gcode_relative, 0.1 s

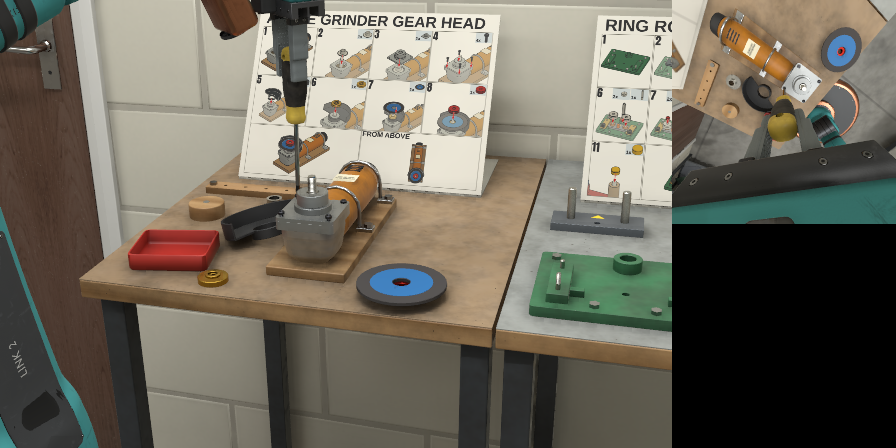R 413 -231 263, 0 0 -100, -85 -53 0, 31. Camera -780 -347 532, 92 5 -38, 4 -100 -3

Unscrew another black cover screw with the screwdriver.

G91 G1 X-0.1 Y0.1 Z0.5 A0.0 B0.0 C-0.4 S21.6
